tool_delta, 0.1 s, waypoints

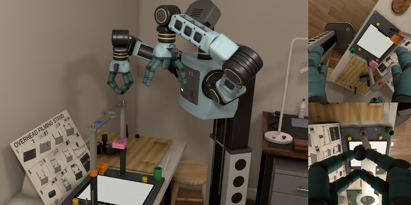R -129 421 1522, 0 100 2, 96 1 -28, 13, tips 18 -14 129, 19 16 131, -19 4 125, -19 -4 126. L 48 308 1264, 0 100 0, -95 0 -30, 112, tips 19 66 131, 19 -66 131, -19 -66 131, -19 66 131. Base. Camera 820, 1 29 96, 100 -4 0

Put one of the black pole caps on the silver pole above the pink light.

R467521484499498500487t501537474i500448444m500461459r500539458 L500500500500500501500 B500499500
